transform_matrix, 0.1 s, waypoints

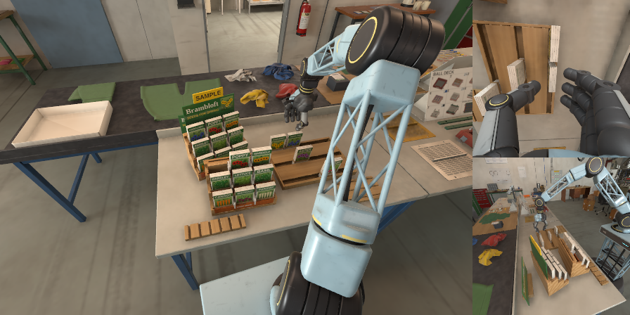R 745 -339 208, 7 0 -100, 100 -5 7, 40, tips 0 -33 176, 30 31 178, 0 31 178, -30 31 178. Base. Camera 17 180 859, 66 -19 -73, -28 -96 0
matrix: 0.046 0.996 0.072 0.745 0.999 -0.047 0.005 -0.339 0.008 0.072 -0.997 0.208; gripper: 0.040; thumb: 0.000 -0.033 0.176; index: 0.030 0.031 0.178; middle: 0.000 0.031 0.178; ring: -0.030 0.031 0.178
base: 0.000 0.000 0.000

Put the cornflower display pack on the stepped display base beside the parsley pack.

matrix: 0.047 0.996 0.080 0.755 0.999 -0.047 -0.002 -0.359 0.002 0.080 -0.997 0.166
